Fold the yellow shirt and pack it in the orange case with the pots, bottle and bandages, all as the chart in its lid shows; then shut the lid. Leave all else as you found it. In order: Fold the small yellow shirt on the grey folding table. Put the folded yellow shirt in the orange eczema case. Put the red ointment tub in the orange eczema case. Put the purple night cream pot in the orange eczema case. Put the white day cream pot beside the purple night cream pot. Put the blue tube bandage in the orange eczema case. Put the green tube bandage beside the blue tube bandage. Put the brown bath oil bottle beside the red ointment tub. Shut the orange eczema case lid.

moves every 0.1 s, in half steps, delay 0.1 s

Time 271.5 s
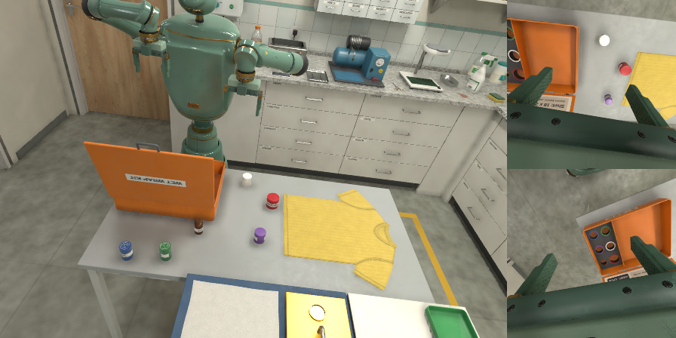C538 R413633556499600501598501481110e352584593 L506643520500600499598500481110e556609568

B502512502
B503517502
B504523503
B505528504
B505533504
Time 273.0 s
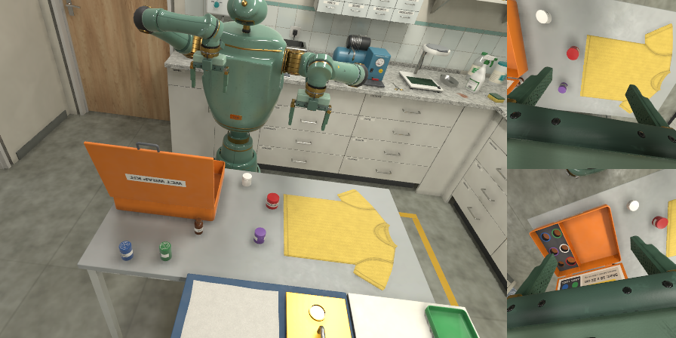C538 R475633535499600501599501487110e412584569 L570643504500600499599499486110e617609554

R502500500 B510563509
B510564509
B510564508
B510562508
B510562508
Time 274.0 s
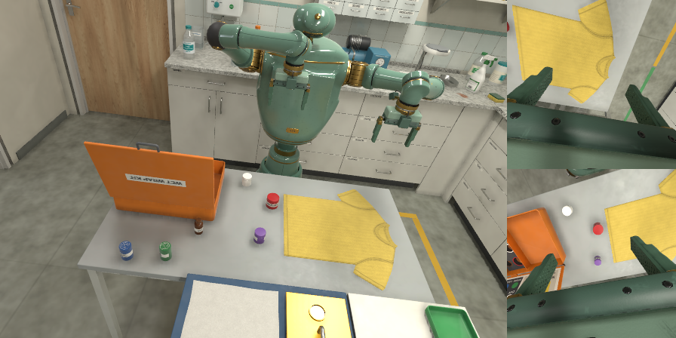C538 R547633515499600501600501493110e482584545 L643643490500600500600500492110e688609543

B507546506
B507542505
B506538505
B505533504
B505529504
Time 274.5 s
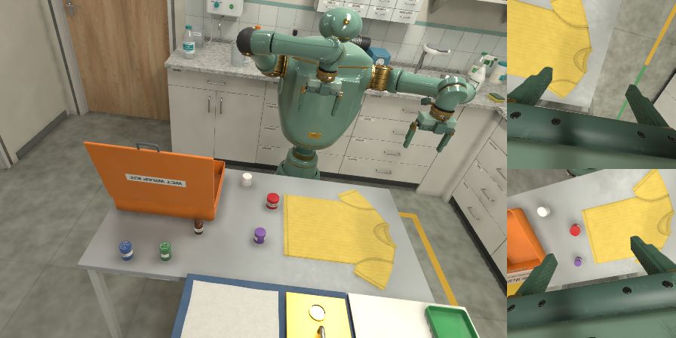C538 R572633509499600501600501495110e508584537 L668643486500600499600500494110e713609540

B504523503
B503518502
B502513502
B501508501
hold
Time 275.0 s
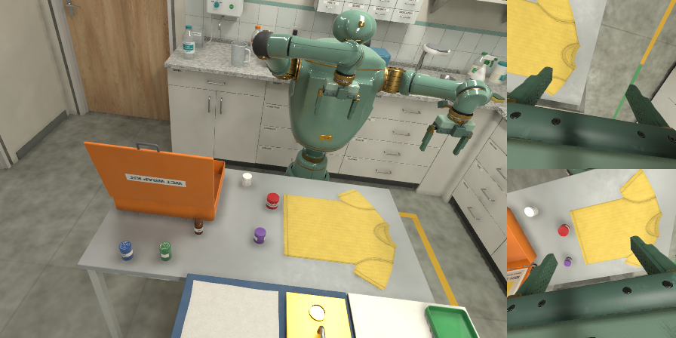C538 R587633506499600501600501496110e520584534 L683643484500600500600500495110e726609539

hold
hold
hold
hold
hold
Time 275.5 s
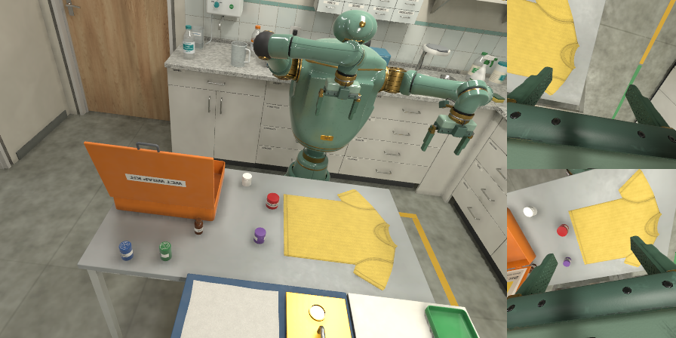C538 R587633506499600501600501496110e521584534 L684643484500600500600500495110e726609539

hold
R496504502500506500500 L492504508500506500500
R492512502500512500494 L487510517500512500494
R484522503500520500500 L479520525500520500500
R480530503500528500493 L471526531500528500489
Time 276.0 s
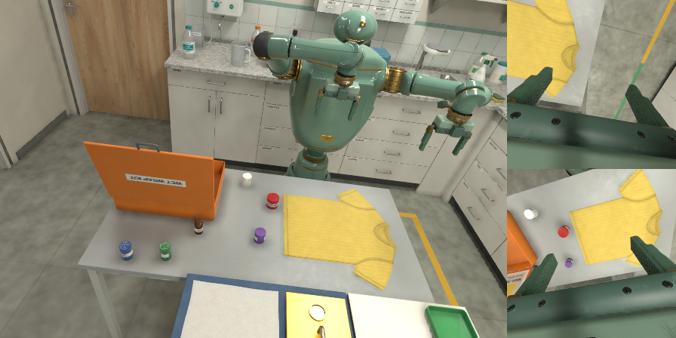C538 R587633506499600501600501493110e520585533 L683644485500600500600500492110e727610539

R478536503500532500500 L465532536500532500500
R478538503500532498495 L466534538500530502495
R478540501500530498500 L469538535502530502500
R480540501500530500496 L469538535502530500496
R480544503500530500500 L467538533500530500500
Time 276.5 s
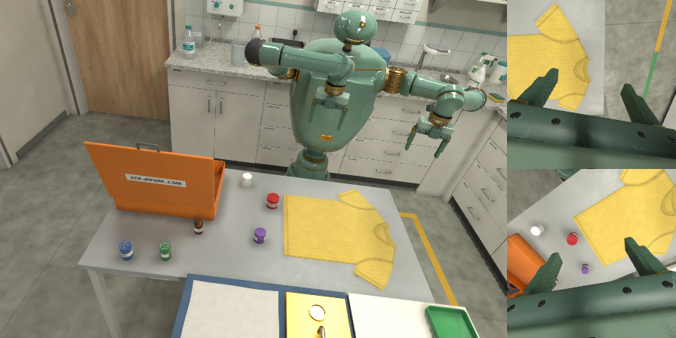C538 R581644506500600501593500464094e513592533 L674654495500600500593500464094e728616539

R480546503500530500495 L469540533500530500495
R480548503498530500500 L469542533500530502500
R482550503498530500496 L471544531500530502496
R482552501500530500500 L471546531502530500500
R482552501500530500495 L471546531502530500495
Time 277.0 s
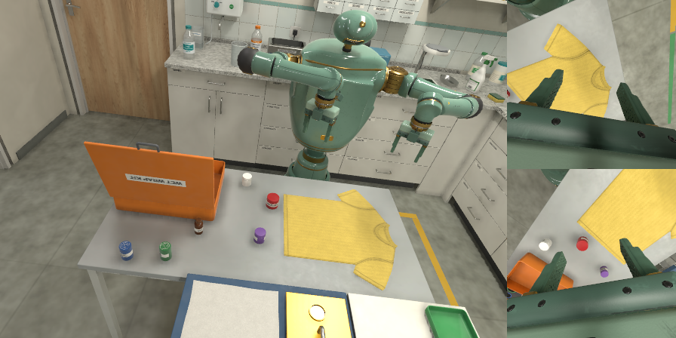C538 R576656507500600500581500441081e508600533 L666664502500600499581500441081e728623538

R480554501500530500500 L471546529500530500500
R482554503500528500496 L473548529500528502496e490542494
R482556503500528500500 L473548529500528502500e490546496
R482558501500528500495 L475550527500528500495
R482558501500528500500 L473552527500528500500
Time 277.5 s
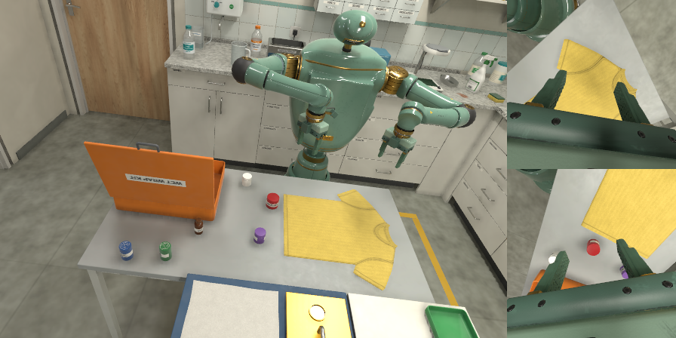C538 R570672507500600500559500419072e503609533 L658679511500600500559500419072e725633536

R484560501498528498495 L475552525500528502495
R484562503498528500500 L475552525500528502500
R484564503500530500494 L475554525498528500494
R484566501500530500500 L475558525498528500500
R484570501500530500494 L477562525500530500494
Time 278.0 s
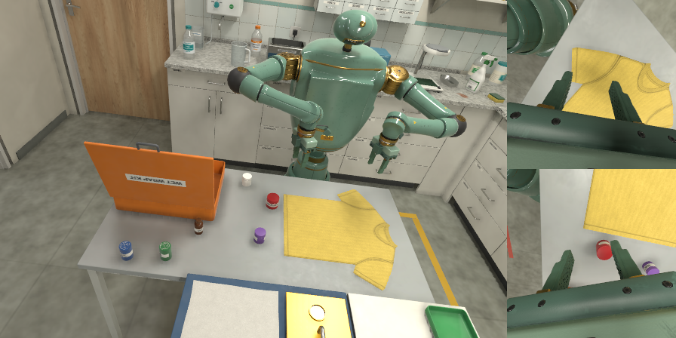C538 R566689508500600500535500406056e500620535 L651693517500600500536500407056e720644535

R484574501500528500500 L479562523500530502500
R486578501500530498494 L479564521500530502494
R486580501498530498500 L477568521500530500500e481558517
R484578501498530500500 L479566521498530500500
R488560501500524500500 L485552515498522502500
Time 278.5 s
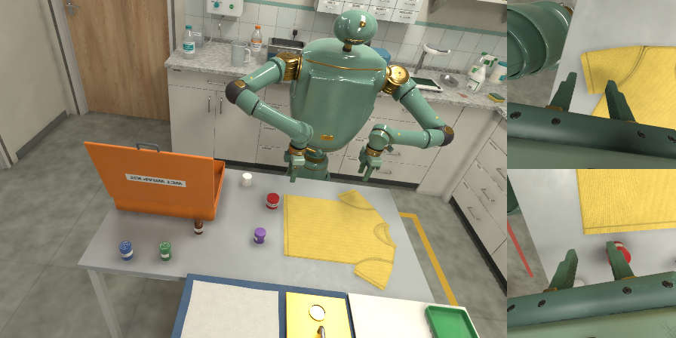C538 R562710508500600500508500400044e499633536 L645712523500600501508501400044e715658538

R494540500500516500500 L490534510498516502500
R498520500 L496516506
R498506502498502500497 L500504502500502500497
hold
R500498500500500500500 L500498500
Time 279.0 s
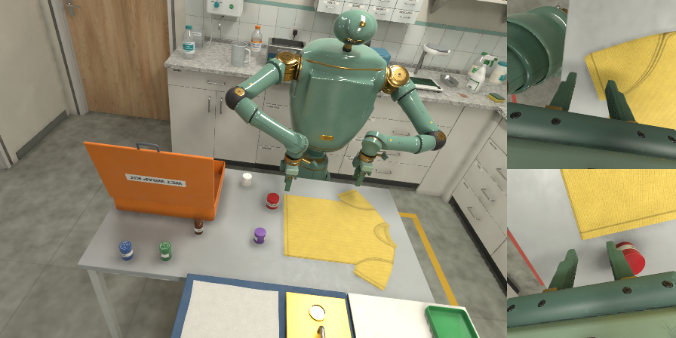C538 R560720508500600500495500400044e499639537 L642720526500600500495500400044e713664541

hold
hold
hold
hold
R504510500 L502510498
R508524498 L504526496
